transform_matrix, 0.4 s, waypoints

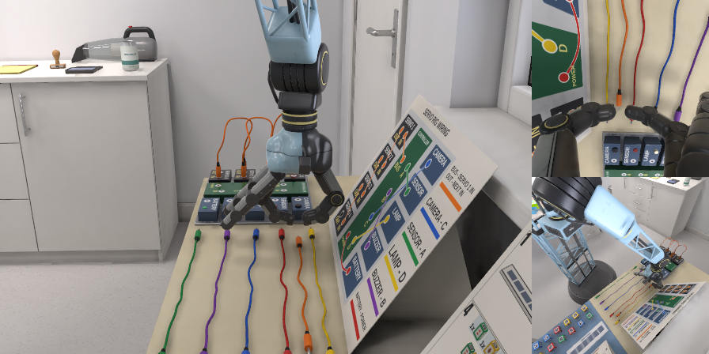R 691 6 47, -1 1 -100, -94 33 1, 13, tips 0 -19 157, 30 125 157, 0 17 160, -30 125 157. Base. Camera 339 -862 463, 30 89 -33, 95 -33 -2
matrix: -0.334 -0.942 -0.013 0.691 -0.942 0.334 0.006 0.006 -0.002 0.014 -1.000 0.047; gripper: 0.013; thumb: 0.000 -0.019 0.157; index: 0.030 0.125 0.157; middle: 0.000 0.017 0.160; ring: -0.030 0.125 0.157
base: 0.000 0.000 0.000

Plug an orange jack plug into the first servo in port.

matrix: -0.334 -0.942 -0.020 0.691 -0.943 0.334 0.003 0.005 0.004 0.020 -1.000 0.015; middle: 0.000 0.016 0.159
